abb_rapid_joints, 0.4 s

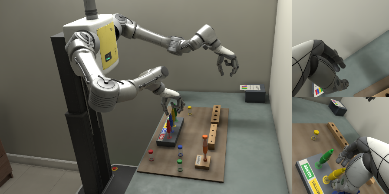R joints 49 61 -64 125 -140 59 -129, 486 -135 124, 1 1 -100, 86 51 2, 42, tips 14 21 134, 26 79 136, 7 80 135, -11 43 68. L joints 58 26 -46 94 30 -91 59, 741 61 258, 0 0 -100, -100 0 0, 28, tips 15 -29 134, 26 -72 136, 7 -73 135, -11 -44 71. Torso joints 852. Camera 770 -1354 793, -29 86 -42, 95 28 -10
T_ROB_R: MoveAbsJ [49.2,60.9,-64.0,125.2,-139.6,59.1,-128.9], vmax, fine, tool0;
T_ROB_R: g_MoveTo 42.5;
T_ROB_R: Set_thumb [13.7,20.9,134.4];
T_ROB_R: Set_index [25.8,78.8,135.6];
T_ROB_R: Set_middle [6.9,80.3,135.2];
T_ROB_R: Set_ring [-10.7,43.1,68.4];
T_ROB_L: MoveAbsJ [58.4,25.6,-46.3,94.1,29.6,-91.3,59.3], vmax, fine, tool0;
T_ROB_L: g_MoveTo 27.7;
T_ROB_L: Set_thumb [15.0,-28.7,134.2];
T_ROB_L: Set_index [25.5,-72.3,135.8];
T_ROB_L: Set_middle [6.7,-72.9,135.5];
T_ROB_L: Set_ring [-10.5,-43.7,70.9];
Set_torso [851.7];

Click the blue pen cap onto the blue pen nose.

T_ROB_R: MoveAbsJ [53.3,65.6,-59.9,128.2,-131.1,61.5,-130.0], vmax, fine, tool0;
T_ROB_R: g_MoveTo 45.8;
T_ROB_R: Set_thumb [13.1,19.3,134.4];
T_ROB_R: Set_index [25.3,81.5,135.7];
T_ROB_R: Set_middle [6.9,81.3,135.2];
T_ROB_R: Set_ring [-10.7,43.4,71.4];
T_ROB_L: MoveAbsJ [58.4,25.6,-46.3,94.2,29.6,-91.4,59.3], vmax, fine, tool0;
T_ROB_L: g_MoveTo 27.8;
T_ROB_L: Set_thumb [15.1,-28.4,134.2];
T_ROB_L: Set_index [25.5,-72.2,135.8];
T_ROB_L: Set_middle [6.7,-72.1,134.9];
T_ROB_L: Set_ring [-10.6,-43.8,70.6];
